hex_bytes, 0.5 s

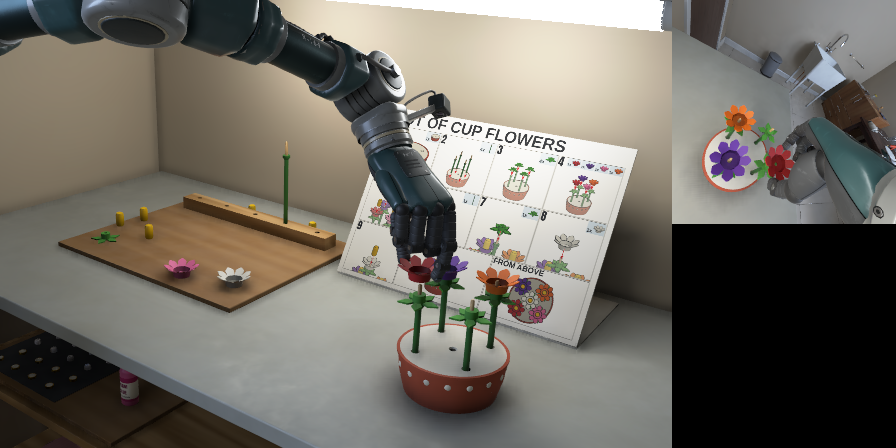R 115 366 884, 0 100 -3, 54 -2 -84, 31, tips 15 15 124, 15 77 125, 6 44 72, -10 40 65, -22 39 58. Base. Camera 543, 1 34 94, 100 -3 0

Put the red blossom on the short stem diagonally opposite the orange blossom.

80A8018C6800800800B16800800800800800800800800800800800800800800800800800800
